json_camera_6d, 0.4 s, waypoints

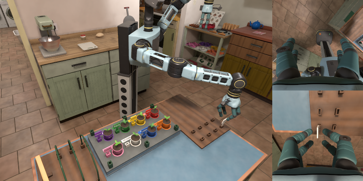R 511 141 945, 3 86 52, -56 -42 72, 24, tips 19 -20 131, 19 20 131, -19 20 131, -19 -20 131. L 491 -480 1216, -1 82 57, -37 52 -77, 112, tips 19 66 131, 19 -66 131, -19 -66 131, -19 66 131. Base. Camera 753, 1 -82 -57
{"right": {"position": [0.511, 0.141, 0.945], "rotation": [-0.831, 0.305, -0.465, -0.555, -0.417, 0.719], "gripper": 0.024, "thumb": [0.019, -0.020, 0.131], "index": [0.019, 0.020, 0.131], "middle": [-0.019, 0.020, 0.131], "ring": [-0.019, -0.020, 0.131]}, "left": {"position": [0.491, -0.480, 1.216], "rotation": [0.931, 0.215, -0.296, -0.366, 0.525, -0.769], "gripper": 0.112, "thumb": [0.019, 0.066, 0.131], "index": [0.019, -0.066, 0.131], "middle": [-0.019, -0.066, 0.131], "ring": [-0.019, 0.066, 0.131]}, "base": [0.000, 0.000, 0.000]}

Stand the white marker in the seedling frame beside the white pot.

{"right": {"position": [0.509, 0.162, 0.961], "rotation": [-0.841, 0.301, -0.450, -0.540, -0.409, 0.735], "gripper": 0.015, "thumb": [0.019, -0.015, 0.131], "index": [0.019, 0.015, 0.131], "middle": [-0.019, 0.015, 0.131], "ring": [-0.019, -0.015, 0.131]}, "left": {"position": [0.491, -0.481, 1.216], "rotation": [0.931, 0.216, -0.296, -0.366, 0.525, -0.768], "gripper": 0.112, "thumb": [0.019, 0.066, 0.131], "index": [0.019, -0.066, 0.131], "middle": [-0.019, -0.066, 0.131], "ring": [-0.019, 0.066, 0.131]}, "base": [0.000, 0.000, 0.000]}
